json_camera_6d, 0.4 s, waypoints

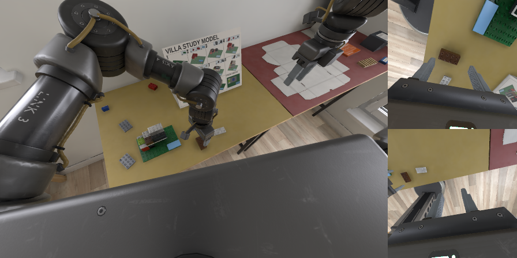R 328 -164 436, -1 46 89, 90 -39 21, 42. L 27 31 597, 0 47 88, -55 -74 39, 80. Camera 626, 0 -46 -89
{"right": {"position": [0.328, -0.164, 0.436], "rotation": [-0.439, -0.797, 0.415, 0.898, -0.387, 0.209], "gripper": 0.042}, "left": {"position": [0.027, 0.031, 0.597], "rotation": [-0.838, 0.482, -0.255, -0.545, -0.742, 0.390], "gripper": 0.080}}

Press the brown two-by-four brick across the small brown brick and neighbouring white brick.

{"right": {"position": [0.328, -0.164, 0.436], "rotation": [-0.439, -0.796, 0.415, 0.898, -0.387, 0.208], "gripper": 0.042}, "left": {"position": [0.036, 0.043, 0.615], "rotation": [-0.904, 0.382, -0.191, -0.427, -0.800, 0.421], "gripper": 0.080}}
